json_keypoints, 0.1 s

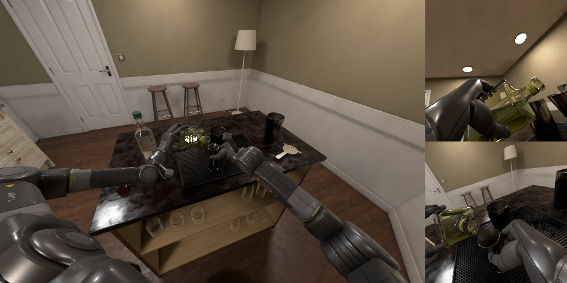R 505 241 103, -8 76 -64, 99 10 0, 6, tips 16 31 124, 16 59 125, 6 45 63, -10 42 56, -22 42 51. L 500 377 161, 93 -21 -31, -35 -18 -92, 83, tips 15 2 124, 21 -98 126, 4 -94 126, -13 -94 122, -28 -96 107. Camera 72 42 538, 72 34 -60, 43 -90 0
{"right": {"points": [514.6, 149.2, 180.2, 491.8, 239.4, 103.2, 518.0, 242.1, 103.2], "thumb": [15.5, 30.7, 124.1], "index": [15.7, 58.9, 125.4], "middle": [6.3, 45.2, 62.7], "ring": [-10.1, 42.2, 56.1], "little": [-21.9, 41.6, 50.7]}, "left": {"points": [388.5, 401.6, 198.5, 481.6, 367.5, 113.6, 517.7, 386.1, 208.0], "thumb": [14.9, 2.0, 124.2], "index": [20.7, -98.0, 125.6], "middle": [3.8, -93.6, 125.7], "ring": [-12.8, -94.0, 122.0], "little": [-27.7, -96.0, 106.6]}}

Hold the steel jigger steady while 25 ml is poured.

{"right": {"points": [509.6, 150.6, 175.3, 489.6, 241.0, 98.4, 509.4, 243.2, 98.3], "thumb": [16.3, 44.1, 120.1], "index": [17.8, 45.8, 120.8], "middle": [6.2, 44.7, 62.8], "ring": [-10.2, 42.4, 55.9], "little": [-21.4, 41.3, 51.2]}, "left": {"points": [394.4, 399.9, 199.9, 491.1, 367.6, 122.8, 521.0, 383.0, 203.9], "thumb": [16.0, -45.9, 118.2], "index": [21.6, -86.0, 127.7], "middle": [5.0, -85.0, 125.6], "ring": [-12.6, -89.7, 122.3], "little": [-27.7, -94.9, 107.2]}}
